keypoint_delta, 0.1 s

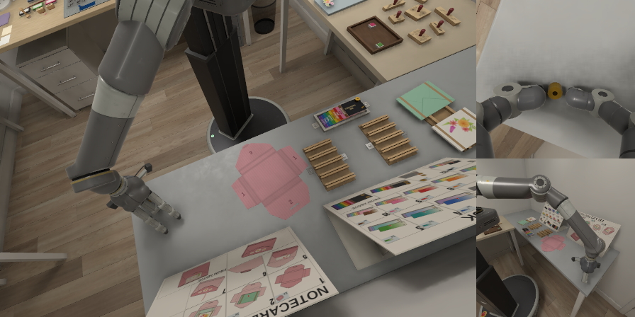R -430 705 180, 0 100 0, 76 0 -65, 19, tips 0 -23 158, 30 124 157, 0 20 160, -30 125 157. Base. Camera 1516, -14 90 41, 99 16 0

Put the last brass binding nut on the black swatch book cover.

R500500500507500494492500507t500505500i500500500m500495500r500499501 B500500500
